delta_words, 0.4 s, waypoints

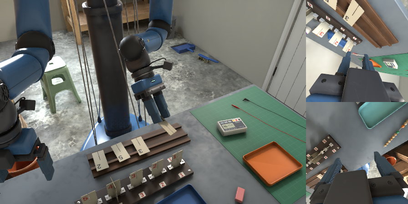R -285 472 307, 0 100 -2, -100 0 -5, 94. L 27 498 523, 39 73 -56, 59 27 76, 35. Camera 1436, 0 64 76, 100 -1 0

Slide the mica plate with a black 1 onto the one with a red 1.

R right 0 L right 16 up 29 near 25 tipaway 5 ccw 17 tipleft 20 close 10
